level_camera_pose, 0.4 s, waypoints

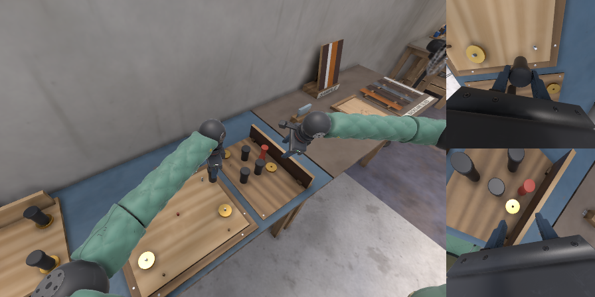R 280 634 591, -20 92 33, 16 -30 94, 60. L -21 673 499, 0 100 1, -26 -1 97, 42. Base. Camera 795, 2 74 68, 100 -3 0
R570659398480592533516470594060 L495668375500600501474499597042 B500500500

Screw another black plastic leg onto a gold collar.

R564660397485596524459471587060 L480667353500600500455500589032
